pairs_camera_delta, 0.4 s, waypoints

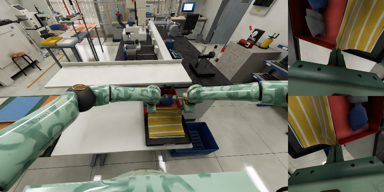R 260 82 654, 1 44 90, -5 -90 44, 3. L 39 85 650, -1 44 90, 5 89 -44, 3. Base. Head -3 48. Camera 686, 0 -67 -74

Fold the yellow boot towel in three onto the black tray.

R: position x=+1 y=+2 z=-1 rotation rx=-0.2 ry=+0.0 rz=+0.0 grip=+3 | L: position x=+1 y=+2 z=-1 grip=+3 | base forward=+0 left=+0 turn_left=+0.0 | head pan=-0.1 tilt=+0.1
